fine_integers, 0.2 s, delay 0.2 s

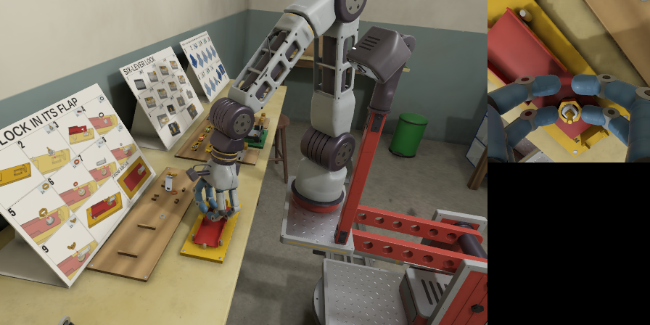R 597 321 23, 11 13 -99, 77 -64 0, 9, tips 18 -15 129, 18 11 128, -18 20 131, -18 -19 131. Base. Camera 440 942 539, 12 -86 -49, -98 -19 8
59684,32131,2310,-27733,-12907,-2373,905,1843,-1451,12862,1842,1054,12790,-1842,1992,13066,-1842,-1856,13052,0,0,0

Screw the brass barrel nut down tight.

59538,32251,1748,-27040,-14077,-2353,3354,1843,-2400,13118,1842,2530,13090,-1842,2661,13106,-1842,-2561,13095,0,-17,0
